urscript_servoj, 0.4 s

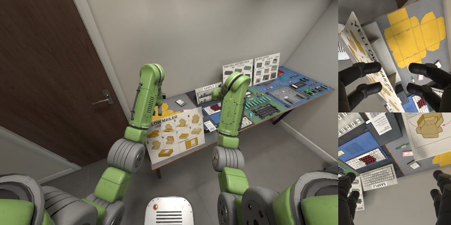R joints 11 5 60 72 137 132 35, 628 -277 339, 55 -1 -84, 2 100 0, 126, tips 18 -74 147, 18 74 147, -18 74 147, -18 -74 147. L joints -18 6 84 38 107 158 -54, 561 59 336, 21 0 -98, 98 -2 21, 40, tips 18 28 131, 18 -28 131, -18 -28 131, -18 28 130. Torso joints 788. Base. Camera 111 -3 812, 66 -1 -75, -1 -100 0
servoj([0.1849, 0.0957, 1.0491, 1.2570, 2.3899, 2.3110, 0.6070]) # right
rq_move(0) # right
set_thumb([0.018, -0.074, 0.147]) # right
set_index([0.018, 0.074, 0.147]) # right
set_middle([-0.018, 0.074, 0.147]) # right
set_ring([-0.018, -0.074, 0.147]) # right
servoj([-0.3099, 0.1051, 1.4640, 0.6655, 1.8727, 2.7573, -0.9483]) # left
rq_move(175) # left
set_thumb([0.018, 0.028, 0.131]) # left
set_index([0.018, -0.028, 0.131]) # left
set_middle([-0.018, -0.028, 0.131]) # left
set_ring([-0.018, 0.028, 0.130]) # left
set_torso([0.788])
set_base([0.000, 0.000, 0.0000])

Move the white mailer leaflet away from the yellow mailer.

servoj([0.1828, 0.0963, 1.0488, 1.2566, 2.3888, 2.3105, 0.6083]) # right
servoj([-0.3078, 0.1056, 1.4632, 0.6655, 1.8740, 2.7568, -0.9493]) # left
rq_move(174) # left
set_index([0.018, -0.029, 0.130]) # left
set_middle([-0.018, -0.029, 0.130]) # left
set_base([0.009, -0.106, 0.1342])
